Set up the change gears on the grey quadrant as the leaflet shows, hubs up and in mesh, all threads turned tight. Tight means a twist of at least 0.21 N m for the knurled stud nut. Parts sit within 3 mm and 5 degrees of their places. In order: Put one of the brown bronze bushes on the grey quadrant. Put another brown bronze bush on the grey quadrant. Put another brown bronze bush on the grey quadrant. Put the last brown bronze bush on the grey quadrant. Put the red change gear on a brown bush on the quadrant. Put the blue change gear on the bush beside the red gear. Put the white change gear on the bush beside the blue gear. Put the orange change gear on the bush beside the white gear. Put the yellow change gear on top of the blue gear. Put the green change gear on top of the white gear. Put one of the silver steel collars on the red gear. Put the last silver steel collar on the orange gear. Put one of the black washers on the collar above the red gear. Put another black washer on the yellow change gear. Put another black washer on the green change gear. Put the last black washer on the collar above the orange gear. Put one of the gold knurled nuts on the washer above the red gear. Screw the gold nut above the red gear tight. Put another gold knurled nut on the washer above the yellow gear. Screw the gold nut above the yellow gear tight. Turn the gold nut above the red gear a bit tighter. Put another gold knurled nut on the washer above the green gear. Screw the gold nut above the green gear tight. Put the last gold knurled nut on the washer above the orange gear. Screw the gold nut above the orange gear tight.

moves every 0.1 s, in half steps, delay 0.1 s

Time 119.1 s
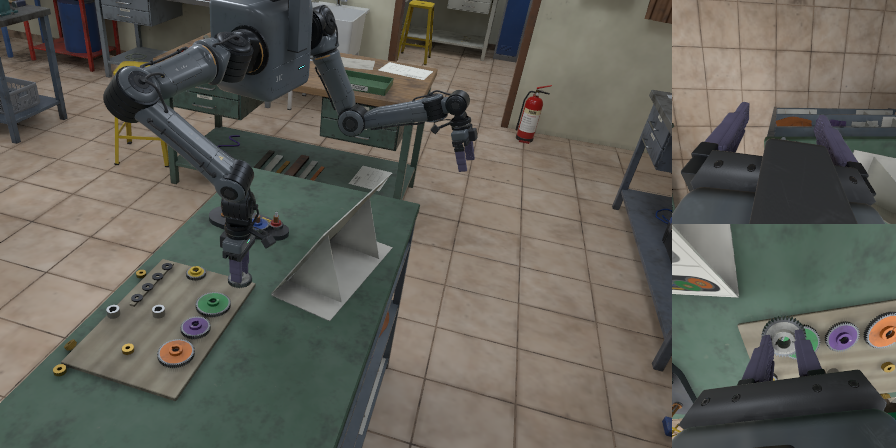C533 R457733538500600499480499402031e401615535 L631707671531594485455500410094e533687704

R546500610502426499500
R545498611500426500500e580534473
R543498612501424502500e603538474
R543498612502424499500e617540481
R539500613502426499500e633548492
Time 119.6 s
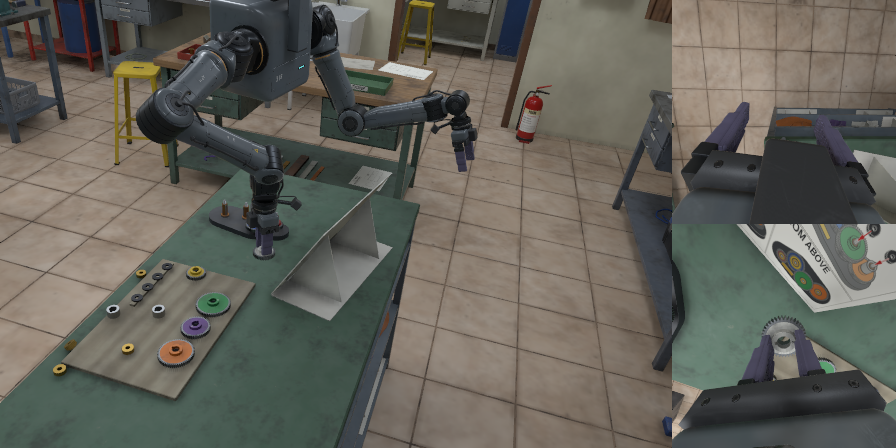C533 R470733569500600500551500414031e421623529 L631707671531594485455500410094e533687704

R539498613500426500500e652556507
R538498616501424502500e666556527
R538500616501424502500
R537500614500424500500
R535498616500426500500e663542593
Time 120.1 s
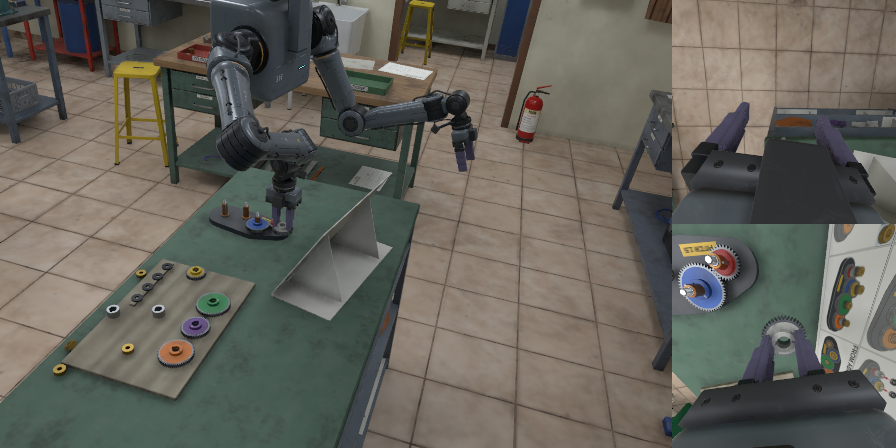C533 R481733601500600500596500471031e464638533 L631707671531594485455500410094e533687704

R535498611500430500500e661510607
R532498601502436499500e644480615
R524498579500448500500e610472598
R517498560501460502500e575470581
R512498543501470502500e547478557
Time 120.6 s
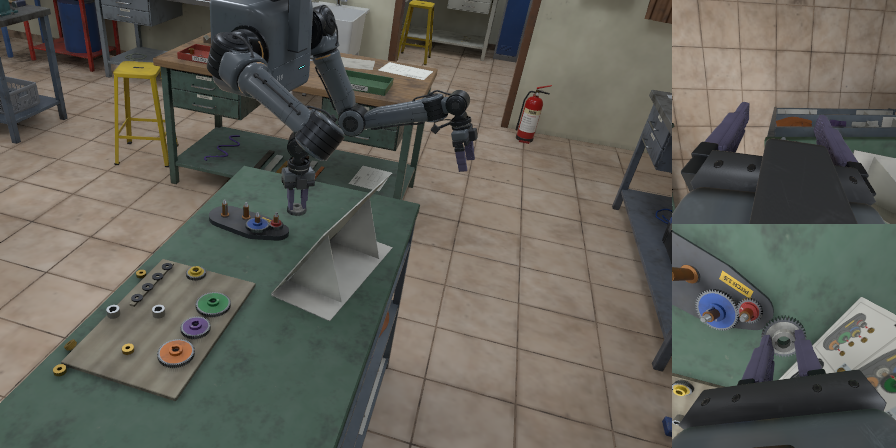C533 R489733629500600500594500533031e504640561 L631707671531594485455500410094e533687704

R509496533500478500500
R507498522502486499500
R502498513502492499500
R501498504500496500500
hold
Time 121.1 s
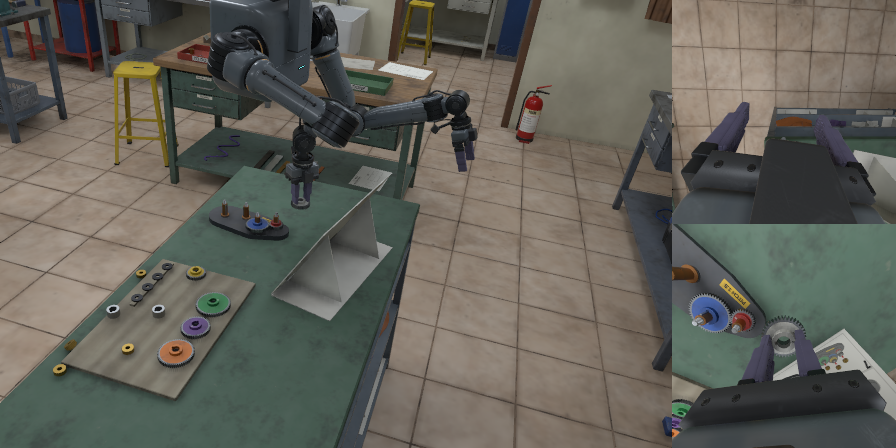C533 R491733637500600500586500551031e512638571 L631707671531594485455500410094e533687704

hold
R500498500
B499500499
B491498493
B478494483
B464490472
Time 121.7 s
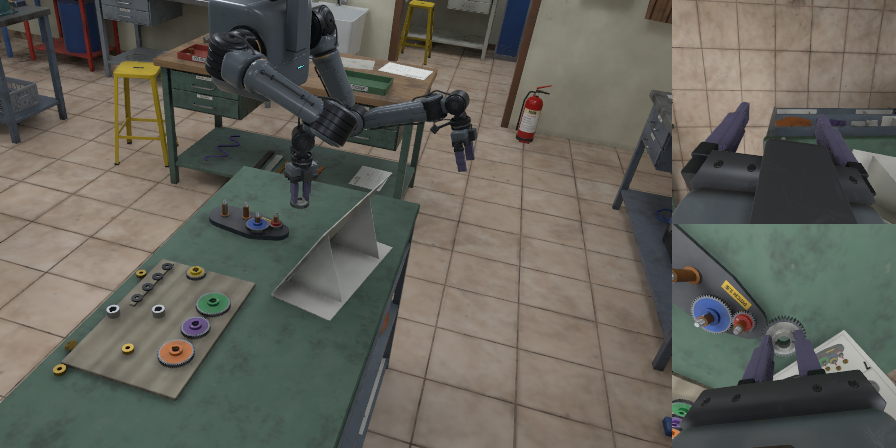C533 R489733638500600500587500550031e510638572 L629706669531594484454500411094e532687704

B453488464
B447488459
B447488459
B452488463
B462490470
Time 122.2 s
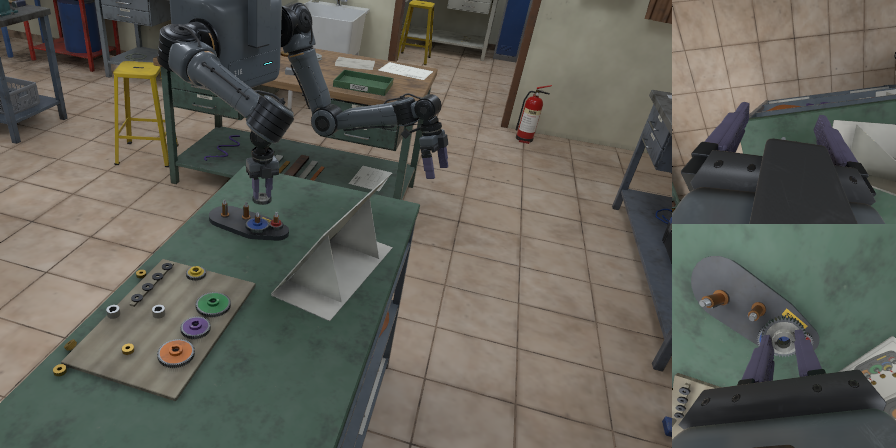C533 R457733641500600500593500537031e471638572 L599707652528594480442500419094e511687700

B476494480
B491498492
hold
hold
hold
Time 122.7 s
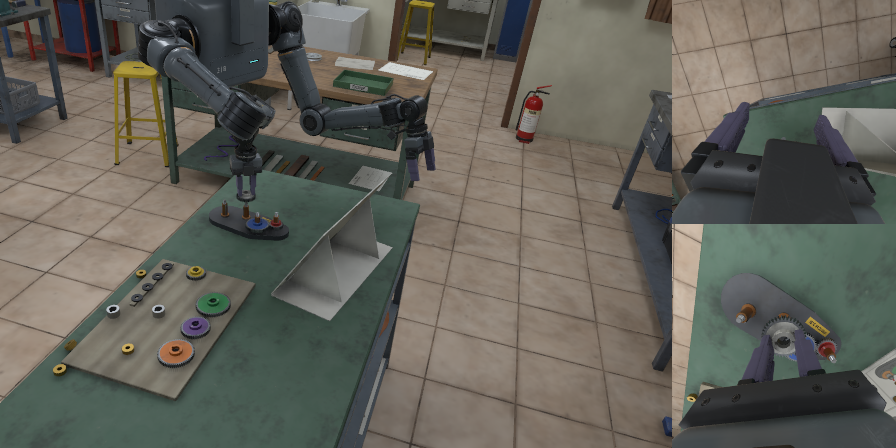C533 R447733643500600500595500532031e453638575 L590707647527594479438500422094e501687699

hold
hold
hold
R500500500
R500502497
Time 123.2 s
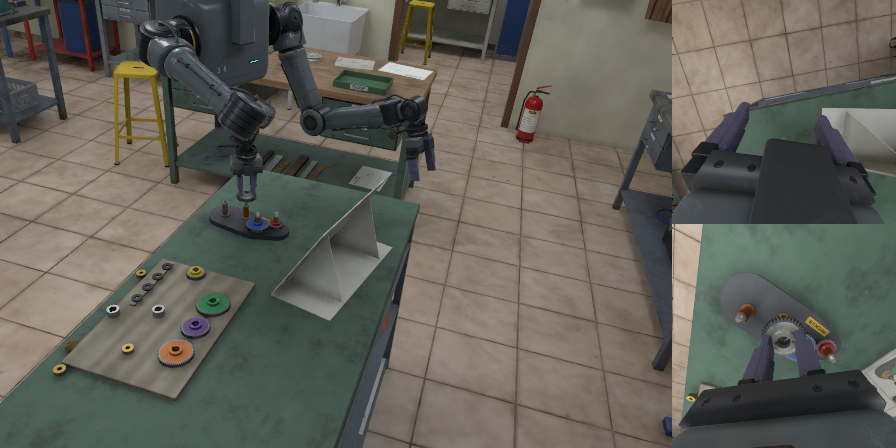C533 R447733643500600500595500532031e453638574 L590707647527594479438500422094e501687699

R500506497
R500508497
R500510500
R500510500
R500510500
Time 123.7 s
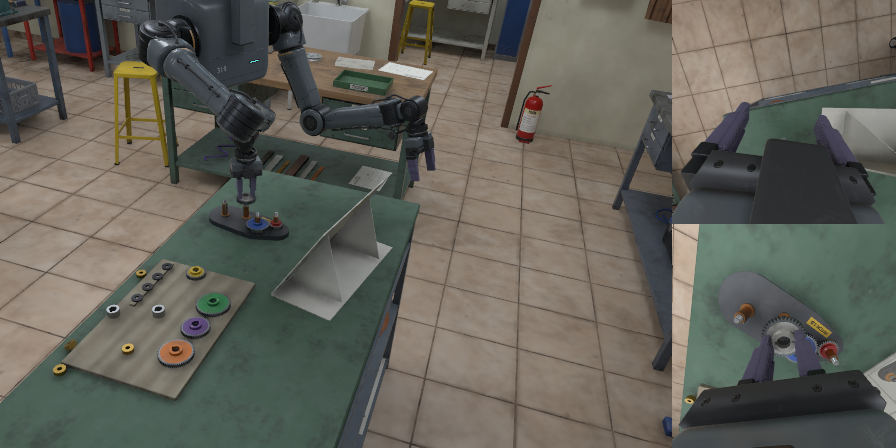C533 R447735643500600500595500532031e452639574 L590707647527594479438500422094e501687699

R501510499
R500510500
R500510500
R500510500
R500508500
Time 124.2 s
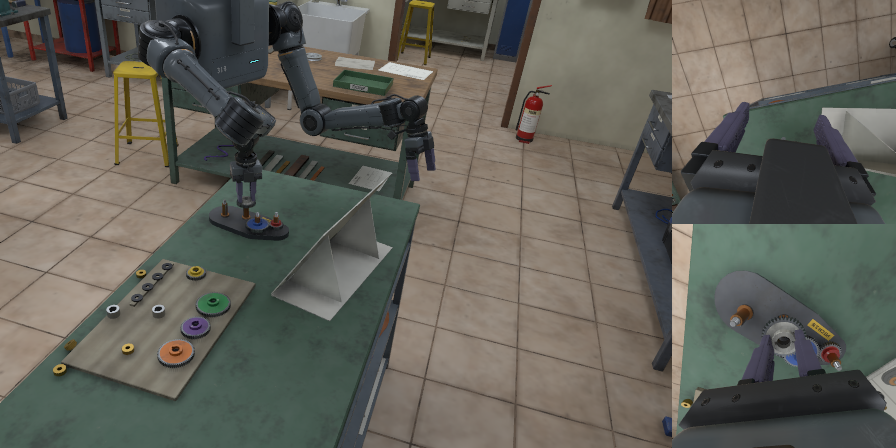C533 R447739642500600500595500532031e451641574 L590707647527594479438500422094e501687699

R500508500
R500510500
R500510500
R500510500
R500512500
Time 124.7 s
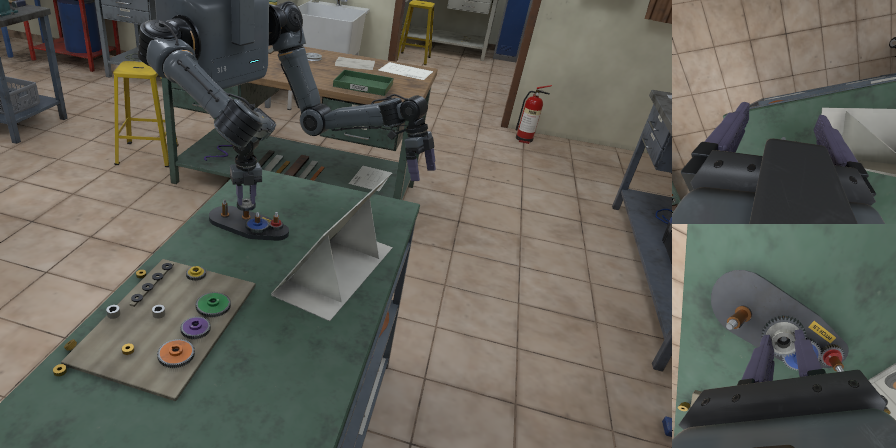C533 R447741642500600500595500532031e451643574 L590707647527594479438500422094e501687699

R499516501
R500514500
R500512500
R501514499
R500514497
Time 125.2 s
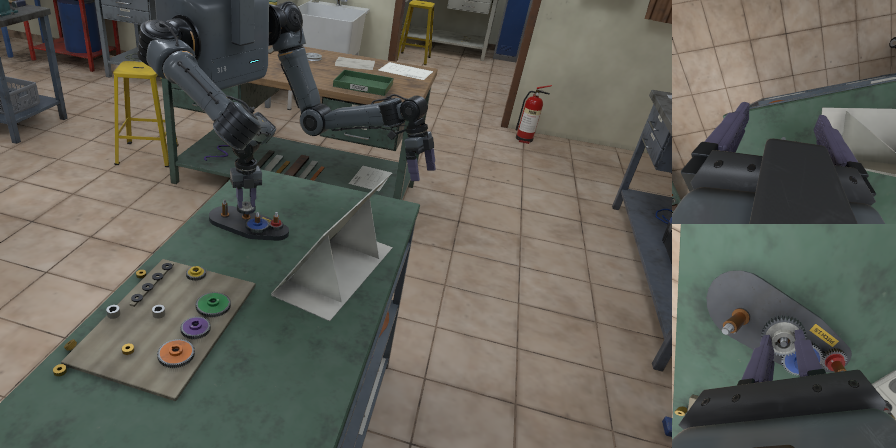C533 R447744643500600500595500532031e450644575 L590707647527594479438500422094e501687699

R501494499
hold
hold
hold
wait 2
R501498499497500500500
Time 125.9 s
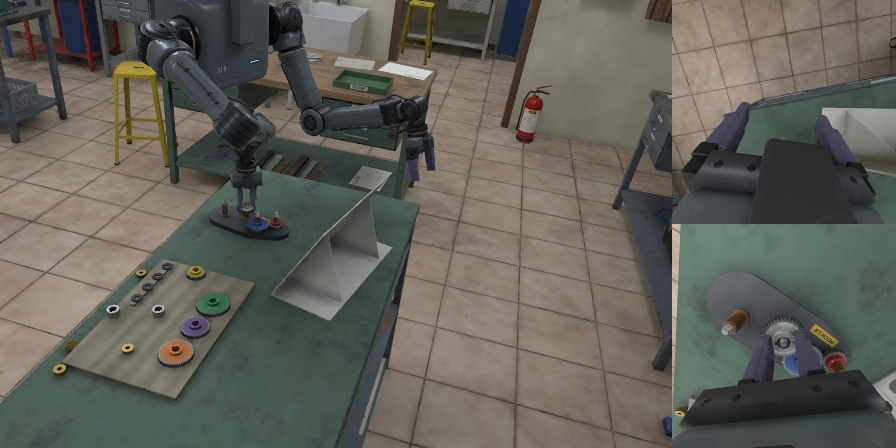C533 R447744643500600500595500532031e450644574 L590707647527594479438500422094e501687699

R501498499494500497500
R501500499494498497500
R501504499
R500508500
R500510500
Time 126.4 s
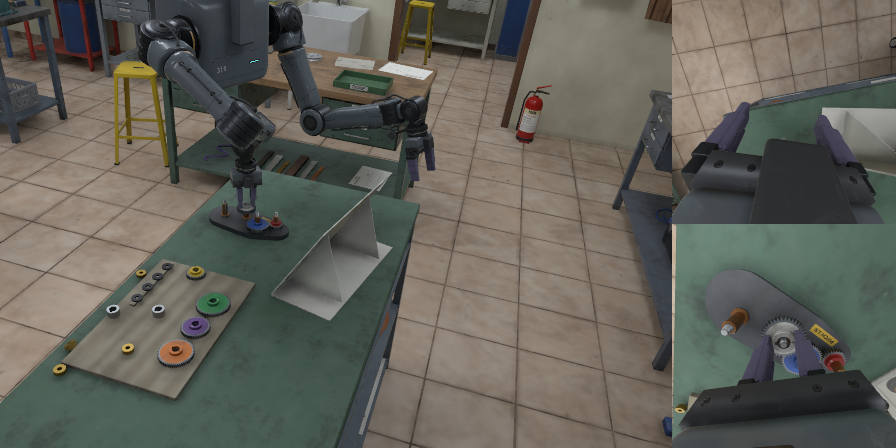C533 R447744643501600497594500533031e452645577 L590707647527594479438500422094e501687699

R500510500
R501510499
R501510499
R501510499
R500510500
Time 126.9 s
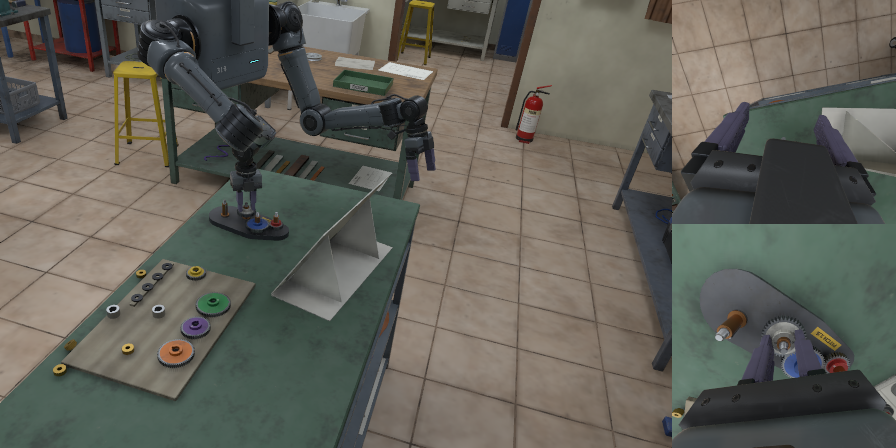C533 R447748643501600497594500533031e451647577 L590707647527594479438500422094e501687699

R500510500
R500510500
R500510500
R501508499
R501504499
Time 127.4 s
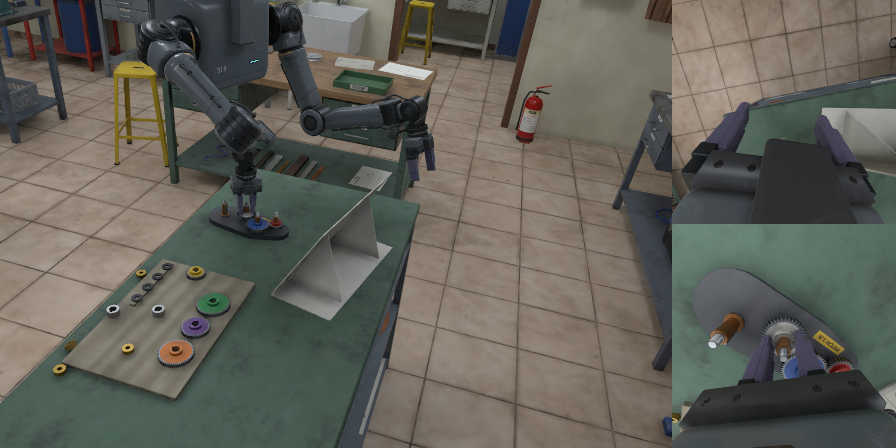C533 R447751643501600497594500533031e450649578 L590707647527594479438500422094e501687699

hold
hold
R500498500
hold
hold
hold
R500500500500500500512
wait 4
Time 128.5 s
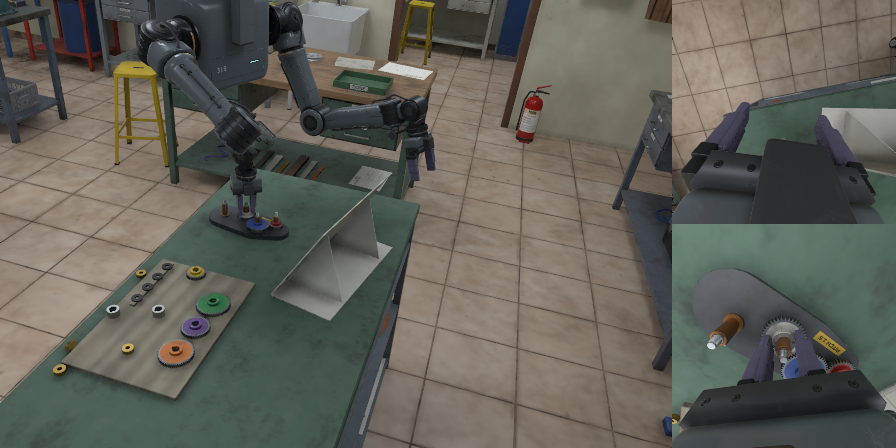C533 R447751643501600497594500533038e450649578 L590707647527594479438500422094e501687699

hold
R500496500
R501476499
R500454494500504500500
R497432479500512500500
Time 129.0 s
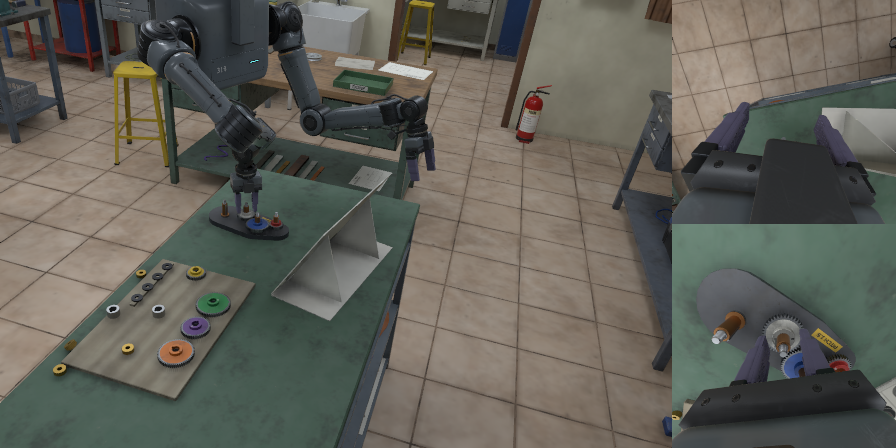C533 R447747643501600497595500533043e451648577 L590707647527594479438500422094e501687699

R493424456500524500500
R487450419500546500500
R482482388500562500500
R480496375500568500500
R480500375501570499500
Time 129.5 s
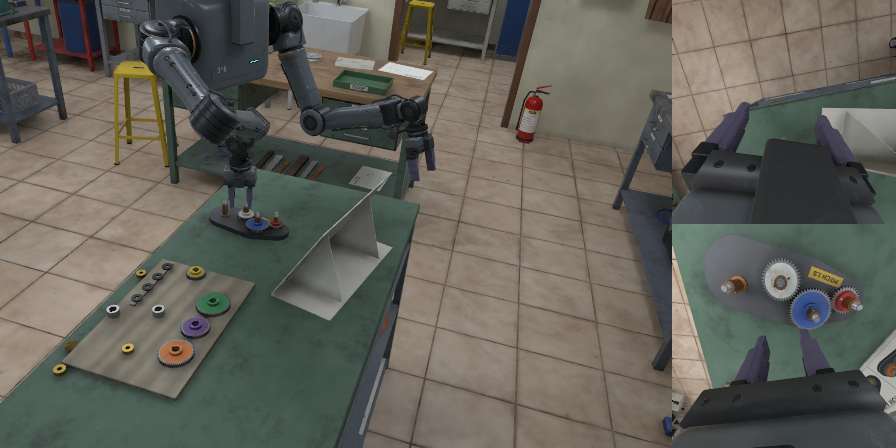C533 R444735622500600497600499494043e439635560 L590707647527594479438500422094e501687699

R480502378501570499500
R482500376500570497500
R482500376500570497500
R482500376501568499500
R482500376501570499500e402470496
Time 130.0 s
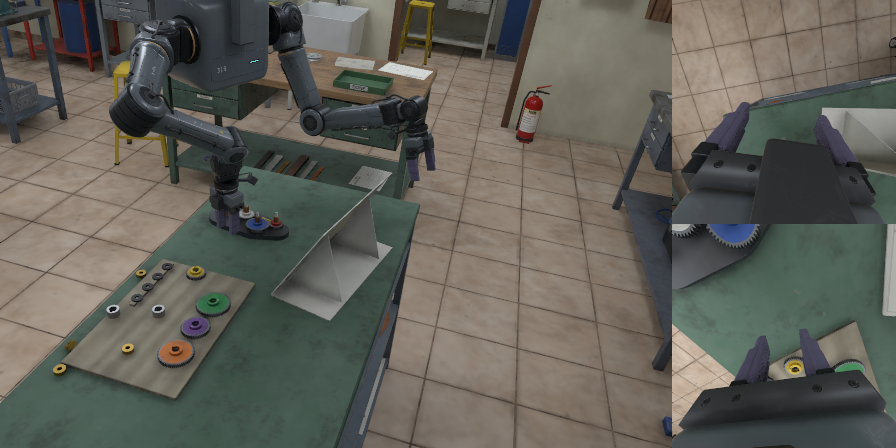C533 R439735588501600498573498432043e399626543 L590707647527594479438500422094e501687699

R483500378501570499500
R482500379500568500500
R480500378500568500500
R482500376500568500500
R482500376500570500500
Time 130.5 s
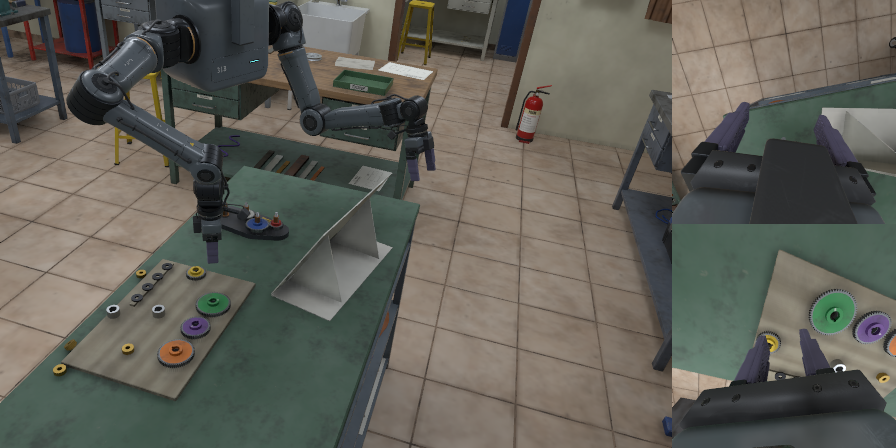C533 R434735554500600499515499401043e377620544 L590707647527594479438500422094e501687699

R483500378499570499500
R482500379499568499500
R483500378500568500500e513500498
R483500378500568500500e525502496
R483500378500568500500e537506495
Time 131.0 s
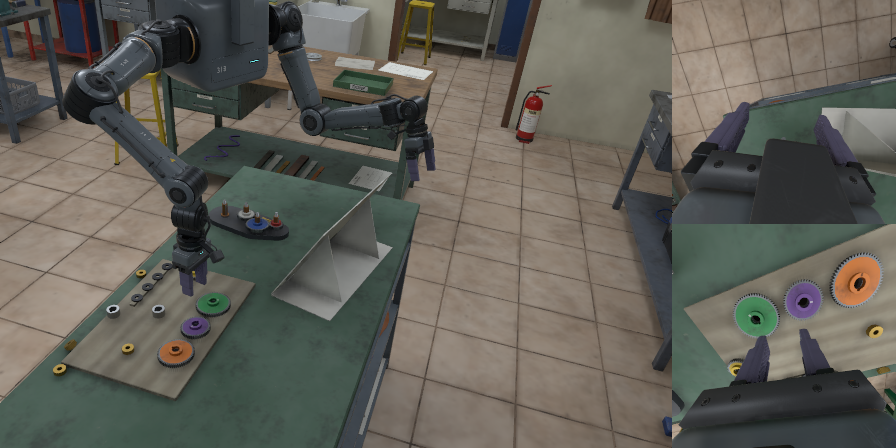C533 R429735519500600500450500413043e374620544 L590707647527594479438500422094e501687699

R482502379500568500500
R484506389500562500500
R486516407500552500500
R491532438497536500500
R494544468497518500500
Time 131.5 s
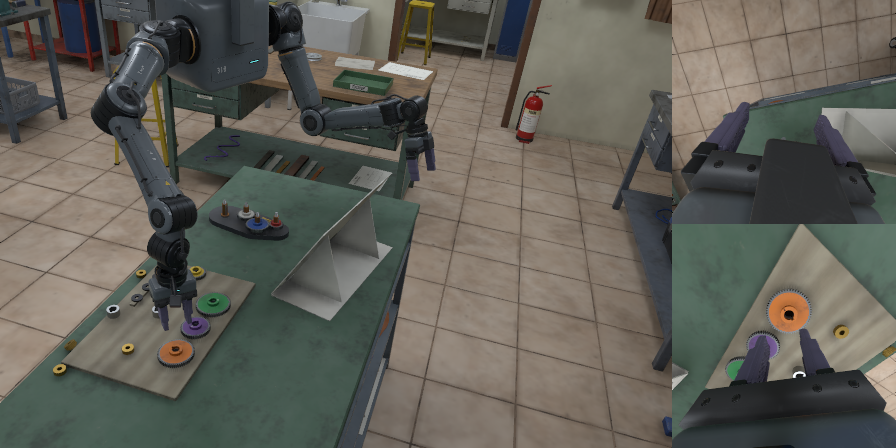C533 R424737490501600501411501455043e389626543 L590707647527594479438500422094e501687699

R498542487499506501500
R498532496
R500522497
R499514499
R500506500
